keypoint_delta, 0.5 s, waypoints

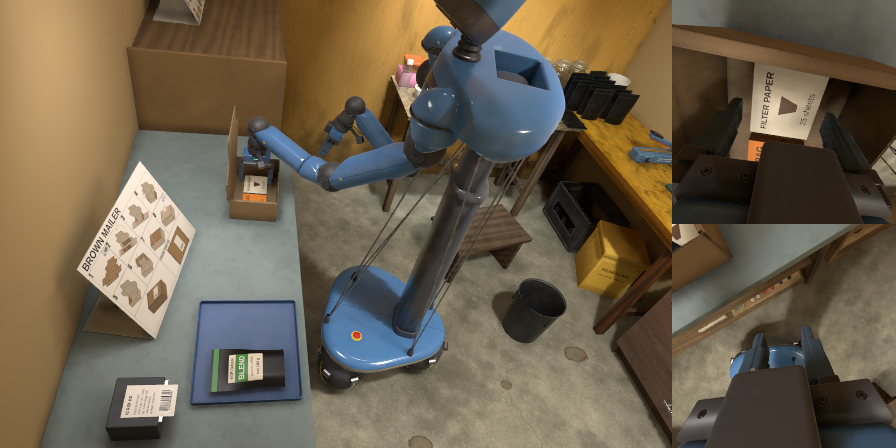R 120 1058 1507, -37 93 6, 20 1 98, 40. L -123 1139 1381, -1 100 0, 100 1 6, 94. Base. Camera 1983, 11 69 72, 99 -16 0

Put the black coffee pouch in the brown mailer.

R499500501502500497502501497 L529428427449516508465478483 B500500500
